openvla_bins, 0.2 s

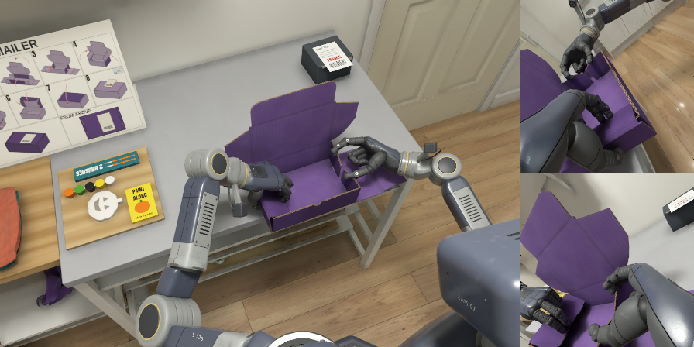R 203 -25 1018, -92 40 0, -36 -82 45, 57, tips 17 12 124, 23 84 125, 8 83 125, -10 41 64, -22 40 58. L 24 66 996, 8 53 84, -93 35 -13, 48, tips 16 -16 124, 24 -79 125, 6 -79 125, -10 -40 64, -21 -39 58. Base. Camera 1715, -2 -56 -83

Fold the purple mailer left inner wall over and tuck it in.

128 128 128 128 128 128 157 128 128 128 128 128 128 128 128 128 128 128 128 128 128 129 126 128 128 127 127 129 94 128 125 127 128 131 127 128 130 127 128 127 127 128 127 127 128 128 128
